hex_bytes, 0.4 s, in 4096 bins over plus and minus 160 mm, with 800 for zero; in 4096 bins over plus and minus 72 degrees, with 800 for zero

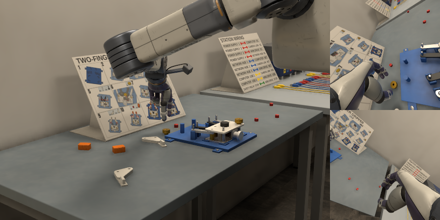R 514 103 1616, 0 100 -1, -72 0 69, 33, tips 15 23 124, 24 71 125, 7 70 125, -10 40 66, -21 39 60. L -4 364 1416, 1 100 0, -15 0 -99, 40, tips 15 -19 124, 24 -74 125, 6 -74 125, -10 -40 66, -21 -39 59. Base. Camera 1233, 0 24 97, 100 2 0

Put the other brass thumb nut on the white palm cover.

800800800800800800A8C8008008008008008008008008008008008008008008007FF7E18837F47FA803965800800800800800800800800800800800800800800800800800800
